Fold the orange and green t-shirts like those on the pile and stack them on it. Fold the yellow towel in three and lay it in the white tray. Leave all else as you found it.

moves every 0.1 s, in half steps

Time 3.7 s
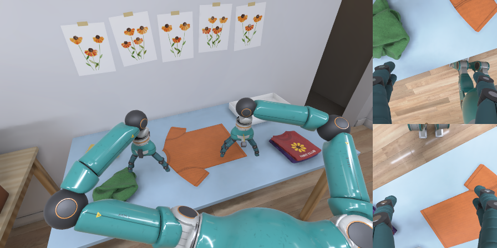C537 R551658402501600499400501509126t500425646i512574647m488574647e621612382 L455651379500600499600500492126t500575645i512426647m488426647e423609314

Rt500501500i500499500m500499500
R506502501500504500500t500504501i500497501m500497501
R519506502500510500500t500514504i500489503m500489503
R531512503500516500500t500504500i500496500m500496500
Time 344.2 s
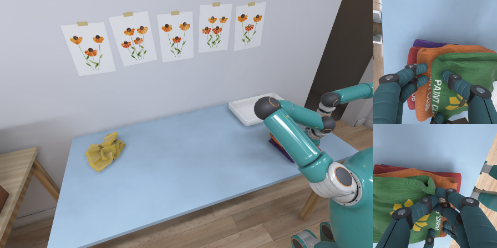C537 R662686452496600497551500414000t500499645i512507648m488498644e738628470 L639691438494594534453467582019t500519646i512481647m488483647e574608412

L498506502t500494500i500506500m500506500
L499506504t500494500i500505500m500506500
Lt500493500i500506500m500506500
L498502502t500493499i500506499m500506499
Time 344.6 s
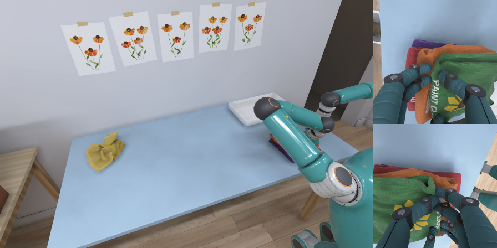C537 R662686452496600497551500414000t500499645i512507648m488498644e738628470 L639692438494594534453467582009t500513646i512487647m488488647e574608412

Lt500493499i500506499m500507499
Lt500493499i500506500m500506500
Lt500498499m500506500
Li500506500m500507499
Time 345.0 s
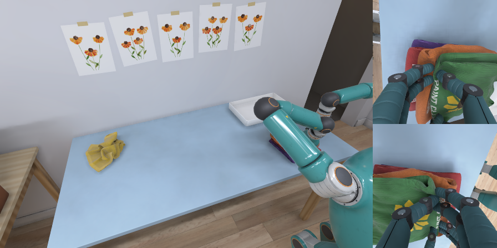C537 R662686452496600497551500414000t500499645i512507648m488497644e738628470 L639692438494594534453467582003t500511647i512491648m488492648e574608412

Li500508499m500509499
Li500508499
L500496500t500490496i500507496m500508496
L500488498t500477489i500516491m500518490
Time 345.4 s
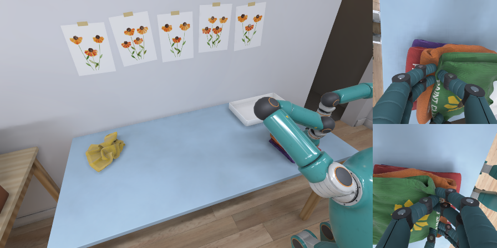C537 R662686452496600497551500414000t500499645i512507648m488497644e738628470 L639691438494594534453467582001t500513647i512495648m488495649e574608412

L500482498498500500500t500466480i500525485m500526484
L502480498494502499500t500465477i500527484m500529482
hold
L500496500498500498500
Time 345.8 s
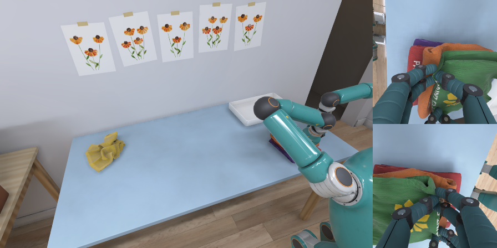C537 R662686452496600497551500414000t500499645i512507648m488497644e738628470 L639688438495595531454470584000t500508645i512495647m488495648e573607410

hold
hold
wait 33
R501500496 L502500498
R504500491 L501500496498500498500
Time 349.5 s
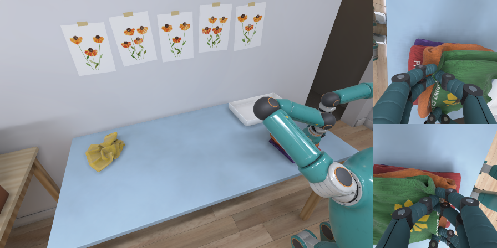C537 R662686452496600497551500414000t500499645i512507648m488497644e737628470 L639688438495595531454471584000t500508645i512495647m488495648e573607410

R506500488500502500500 L502500491496502499500
R507502486500504500500 L504502489496502499500
R507502484500504500500 L506502488496502499500
R508502482500504500500 L504500489494502499500
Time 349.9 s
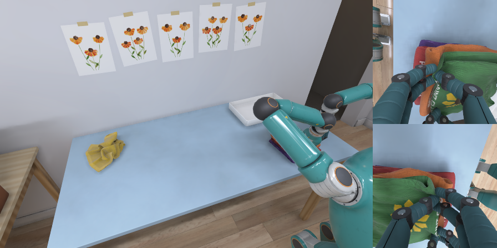C537 R663687448495600498549500413000t500499645i512507648m488497644e738628470 L640688435497596527455474585000t500508645i512496647m488495648e572607410

R509500484500504500500 L504500489494502499500
R507500484500504500500e505488497 L504502491496502499500
R507502484500504500500e503490497 L504502491495502497500
R507502484 L504500489493502497500
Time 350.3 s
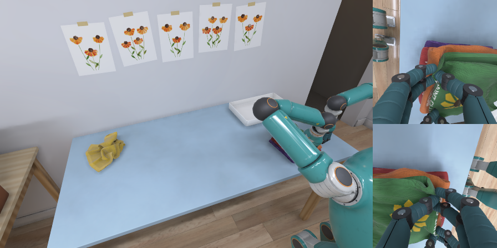C537 R665687445495600498546501411000t500499645i512507648m488497644e739626469 L641688433498597524456478587000t500508645i512496647m488495648e572607410

R505502487500502500500 L502500491
R504500491 L503502493
R503500495498502500500 L501502496498500500500
hold
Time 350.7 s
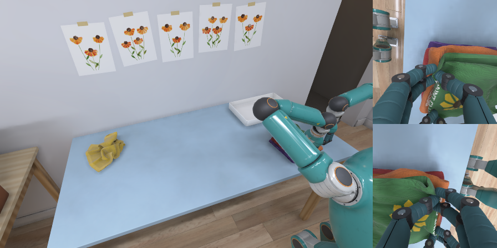C537 R666687443495600498545500411000t500499645i512507648m488497644e739626469 L641688432498598522456480587000t500508645i512496647m488495648e572608411

R500500500500500500500
R500500500
hold
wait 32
R501500496t500527480i500473484m500484489 L500498498t500471481i500524486m500526484
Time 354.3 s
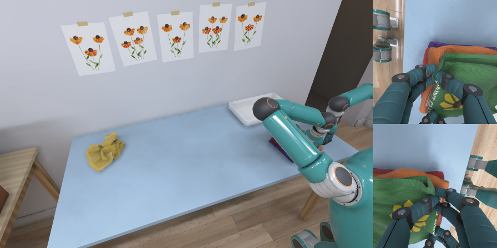C537 R666687443495600498545500411000t500499645i512507648m488497644e739626469 L641688432498598522456480587000t500508645i512496647m488495648e572608411

R503498493502500500500t500512491i500487492m500497497 L501496494498502500500t500485491i500510493m500512492
R503498493t500490499i500505497m500515501 L501496494498502498500t500504498i500492498m500493497
R503498493t500481501i500512499m500520502 L503496493496500499500t500513501i500485500m500485499
R503496493t500479502i500514500m500519503 L503494493496500499500t500515502i500484501m500484500e501492496
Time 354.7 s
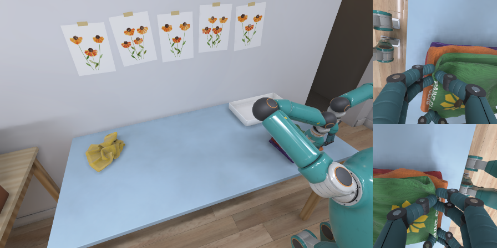C537 R666687442495600499545501411001t500491644i512511646m488508644e739626469 L642688430499598520456482588005t500512644i512489645m488489646e572607410

R503492493t500486502i500510501 L503492495496500499500i500489501m500489501
R501490494t500495500i500504500 L501490496496500499500t500504500i500496500m500496500
R501486496t500500501 L501488496495500497500
R502480498t500501500i500499500 L500480498493500497500t500499500m500501500
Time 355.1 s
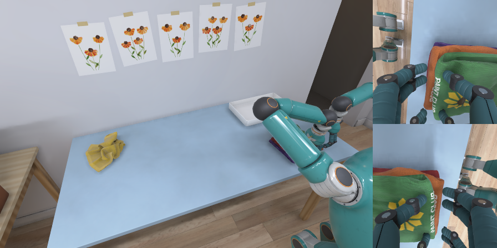C537 R667684441495600499545501411025t500478645i512521646m488520646e739624469 L642685429500599516456485589025t500522645i512479646m488479646e571606409

R504474499 L498474498491500498500
R504466501 L496464501491500496500
R503458503 L493454504489502496500
R504446509 L481444508489502496500
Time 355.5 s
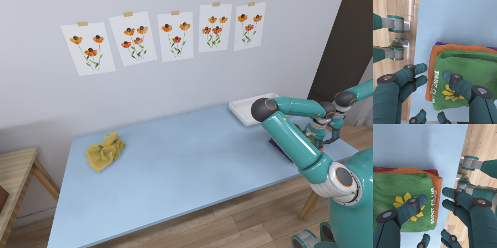C537 R667677441495600499545501411024t500479645i512520646m488520646e740621468 L641678429503600509457493590024t500521646i512479646m488480646e569605406

R508438517e513470485 L472436513491500498500
R510430526 L463428519491500498500
R512426534 L454424523491500498500e480490466
R513434540 L447432527
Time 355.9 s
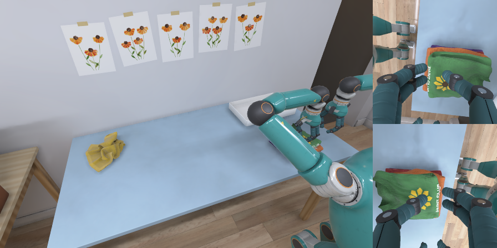C537 R669662446495600499545501411024t500479645i512520646m488520646e744616464 L633662433505600502457500590024t500521646i512479646m488480646e563604399

R515446540 L445444529
R515460538 L449458528
R511474532 L458474522
R506488519 L476488512
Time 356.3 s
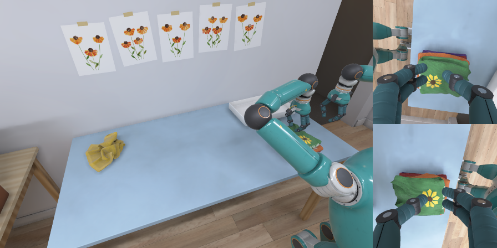C537 R672652454495600498545501411024t500479645i512520646m488520646e747614463 L622652438506600501457501590024t500521646i512479646m488480646e560604394

hold
hold
R500500500
hold
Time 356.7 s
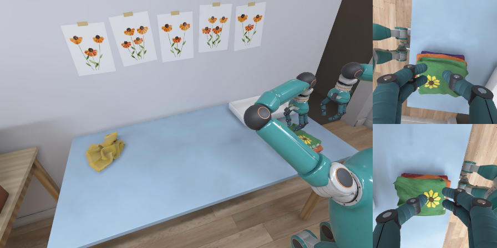C537 R673652455495600499545501411024t500479645i512520646m488520646e747614463 L621652439505600502457501590024t500521646i512479646m488480646e559605394

B500501500
B500502500
L498500500 B501504500
B501506500
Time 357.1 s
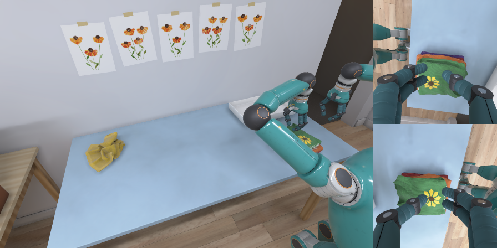C537 R672652455495600499545501411024t500479645i512520646m488520646e746614463 L620652439505600502457501590024t500521646i512479646m488480646e558605394

B501507500
B501508500
B502510500
B502512500
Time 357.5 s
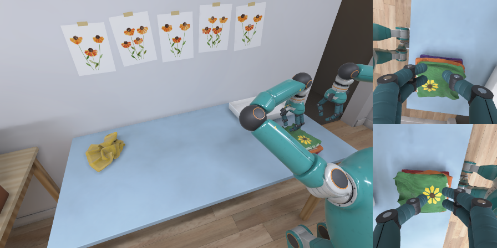C537 R668652454495600499545501411024t500479645i512520646m488520646e743614462 L616652438505600502457501590024t500521646i512479646m488480646e555605393

B502513500
B502515500
B503516500
B503517500
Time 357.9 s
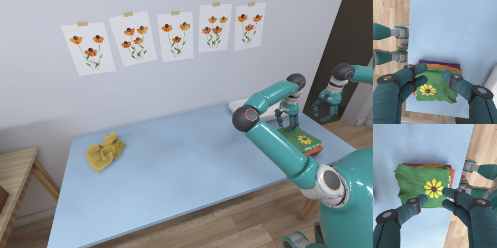C537 R661652453495600499545501411024t500479645i512520646m488520646e736614461 L609652437505600502457501590024t500521646i512479646m488480646e548605392

B503519500
B503521500
B504522500
B504523500
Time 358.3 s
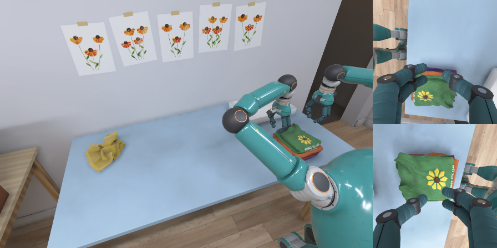C537 R651652452495600499545501411024t500479645i512520646m488520646e727614460 L600652436505600502457501590024t500521646i512479646m488480646e539605391

B504524500
B504525500
B504527500
B504528500
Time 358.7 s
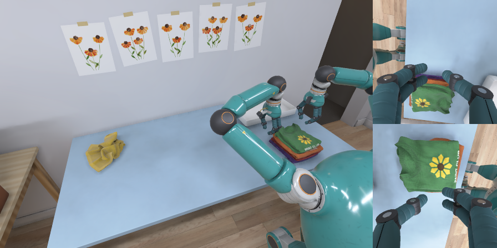C537 R640652450495600499545501411024t500479645i512520646m488520646e716614458 L589652434505600502457501590024t500521646i512479646m488480646e528605389

B505529500
B505530500
B505531500
B505532500
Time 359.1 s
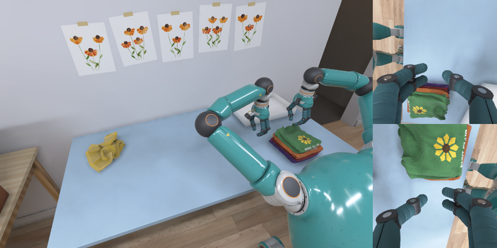C537 R628652448495600499545501411024t500479645i512520646m488520646e703614456 L577652432505600502457501590024t500521646i512479646m488480646e515605387

B506533500
B506534499
B506535499
B505536500
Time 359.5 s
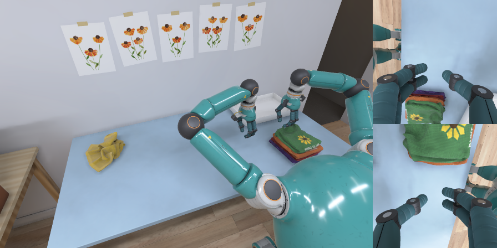C537 R611652446495600499545501411024t500479645i512520646m488520646e688614454 L560652430505600502457501590024t500521646i512479646m488480646e500605385

B505536500
B506537500
B507537500
B506538500
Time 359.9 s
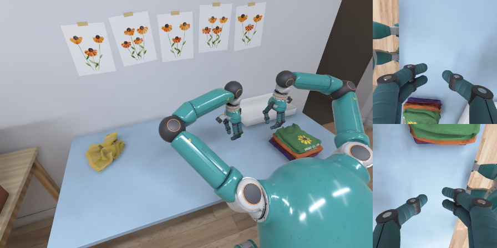C537 R595652443495600499545501411024t500479645i512520646m488520646e672614451 L543652427505600502457501590024t500521646i512479646m488480646e484605382

B506539500
B506539500
B507539500
B507540500
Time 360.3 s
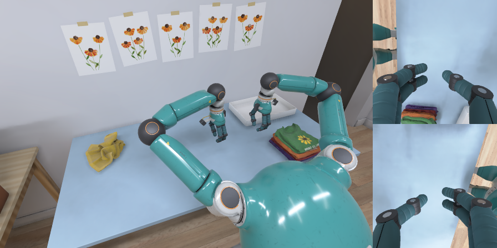C537 R578652440495600499545501411024t500479645i512520646m488520646e654614448 L526652424505600502457501590024t500521646i512479646m488480646e466605379

B506540500
B506541500
B507541500
B507540500
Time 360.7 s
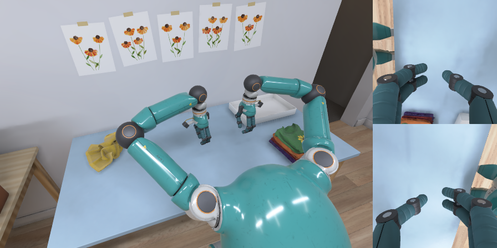C537 R559652437495600499545501411024t500479645i512520646m488520646e636614446 L508652421505600502457501590024t500521646i512479646m488480646e448605376

B507540500
L502500500 B506541500
B506541500
B506540500
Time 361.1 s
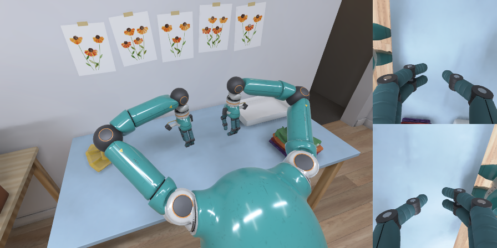C537 R541652434495600499545501411024t500479645i512520646m488520646e618614443 L490652418505600502457501590024t500521646i512479646m488480646e430605374

B507540500
B507540500
B507539500
B506539500
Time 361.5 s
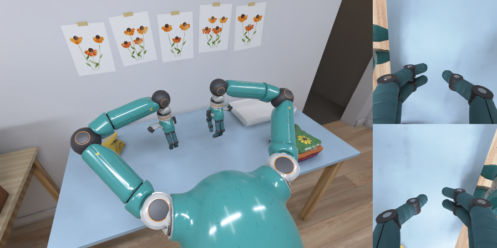C537 R526652432495600499545501411024t500479645i512520646m488520646e601614440 L475652416505600502457501590024t500521646i512479646m488480646e413605371

B506538499
B506538499
B506537500
B506537500
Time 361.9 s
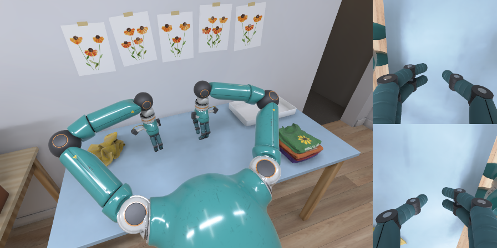C537 R507652429495600499545501411024t500479645i512520646m488520646e584614437 L456652413505600502457501590024t500521646i512479646m488480646e396605369

B506536500
B506535500
B506535500
B505534500
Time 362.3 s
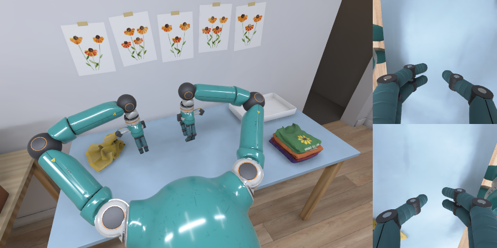C537 R492652427495600499545501411024t500479645i512520646m488520646e568614435 L440652411505600502457501590024t500521646i512479646m488480646e380605366

B505533500
B505532500
B505530500
B505529500
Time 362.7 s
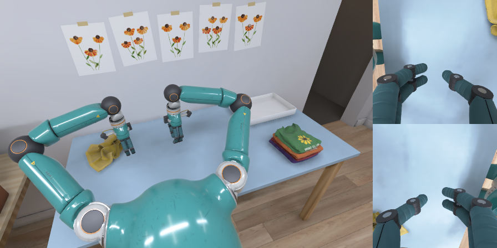C537 R478652425495600499545501411024t500479645i512520646m488520646e554614433 L426652409505600502457501590024t500521646i512479646m488480646e366605364

B505529500
B504528500
B504526500
B504525500
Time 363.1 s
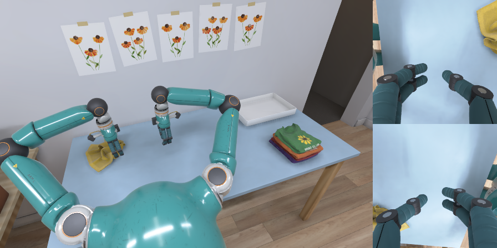C537 R466652423495600499545501411024t500479645i512520646m488520646e542614431 L414652407505600502457501590024t500521646i512479646m488480646e354605362

B504524500
B504522500
B503521500
B503520500
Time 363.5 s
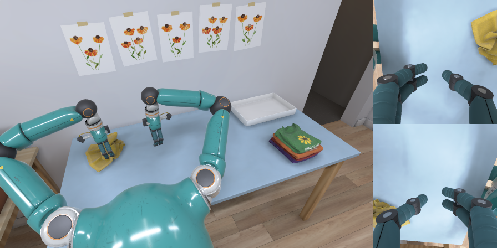C537 R457652422495600499545501411024t500479645i512520646m488520646e532614429 L406652405505600502457501590024t500521646i512479646m488480646e344605360

B503519500
B503517500
B503515500
B502514500
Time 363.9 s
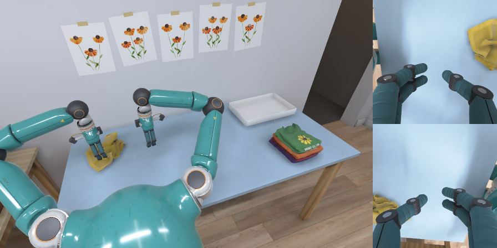C537 R449652420495600499545501411024t500479645i512520646m488520646e524614428 L397652404505600502457501590024t500521646i512479646m488480646e336605359

B502513500
B502511500
B502509500
B501508500
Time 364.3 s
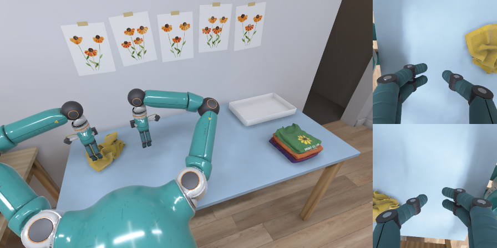C537 R444652420495600499545501411024t500479645i512520646m488520646e519614427 L393652403505600502457501590024t500521646i512479646m488480646e331605359

B501507500
B501505500
B500503500
hold
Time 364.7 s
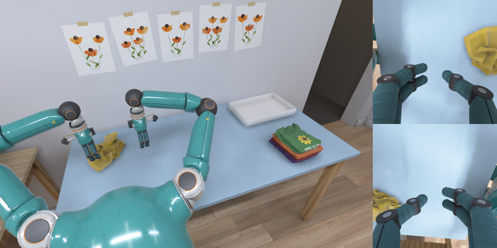C537 R442652419495600499545501411024t500479645i512520646m488520646e517614427 L390652403505600502457501590024t500521646i512479646m488480646e329605358

hold
hold
hold
R498502500500504500500 L490500510500508500500
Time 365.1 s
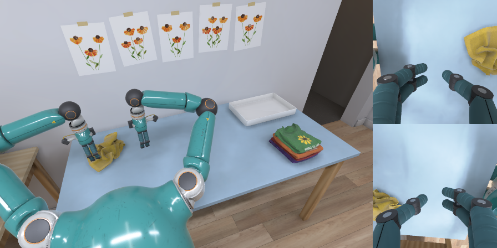C537 R442652419495600499545501411024t500479645i512520646m488520646e517614427 L390652403505600502458501591024t500521646i512479646m488480646e329605358

R494504499500508500500t500499500i500501500m500501500 L478500521500516502500t500501500m500499500
R489508498500512500500 L467502534503522503500
R485510499502514498500m500501500 L460502542503528503500i500499500
R482512500502516498500i500501500m500501500 L456502543503532503500m500499500
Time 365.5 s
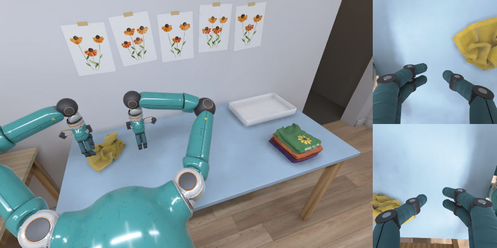C537 R440654419496600500537501407025t500478645i512521646m488521646e515614427 L384652410504600502472499596025t500522646i512479646m488479647e328607359

R480512501500516500500t500499500i500501500m500501500 L456504543503534505500t500501500
R478514501500516500500 L459504544503534505500
R476514501502516500500t500499500i500501500m500501500 L461504544503532505500t500501500i500499500m500499500
R474514502502516500500 L460506542503532505500
